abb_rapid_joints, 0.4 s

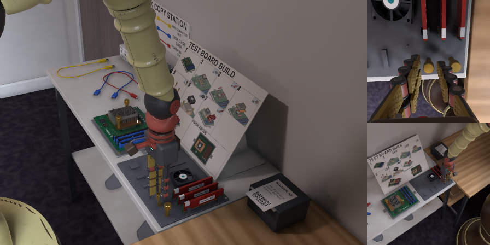R joints -16 23 39 96 1 21 21, 512 143 52, 0 0 -100, -9 -100 0, 27. Torso joints 265. Camera 42 -562 830, 51 67 -55, 81 -58 4
MoveAbsJ [-16.4,23.4,39.4,95.6,0.6,21.3,21.1], vmax, fine, tool0;
g_MoveTo 26.7;
Set_torso [265.0];

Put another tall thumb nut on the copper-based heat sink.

MoveAbsJ [-16.6,23.4,39.4,95.7,-0.8,21.2,22.6], vmax, fine, tool0;
g_MoveTo 0.0;
